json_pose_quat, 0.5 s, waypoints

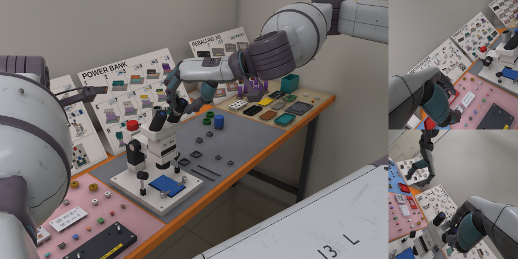R 657 103 279, 54 -2 -84, 75 48 46, 18, tips 22 38 153, 30 76 154, 6 77 154. L 726 419 225, 0 0 -100, -94 33 0, 42, tips 21 -27 153, 30 -89 155, 6 -89 154. Base. Camera 129 645 608, 59 -66 -47, -75 -66 -2
{"right": {"position": [0.657, 0.103, 0.279], "rotation": [0.245, 0.495, 0.823, 0.133], "gripper": 0.018, "thumb": [0.022, 0.038, 0.153], "index": [0.030, 0.076, 0.154], "middle": [0.006, 0.077, 0.154]}, "left": {"position": [0.726, 0.419, 0.225], "rotation": [0.000, 0.578, -0.816, -0.001], "gripper": 0.042, "thumb": [0.021, -0.027, 0.153], "index": [0.030, -0.089, 0.155], "middle": [0.006, -0.089, 0.154]}, "base": [0.000, 0.000, 0.000]}

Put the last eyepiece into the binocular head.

{"right": {"position": [0.663, 0.103, 0.268], "gripper": 0.004, "thumb": [0.024, 0.061, 0.145], "index": [0.029, 0.062, 0.149], "middle": [0.006, 0.069, 0.151]}}
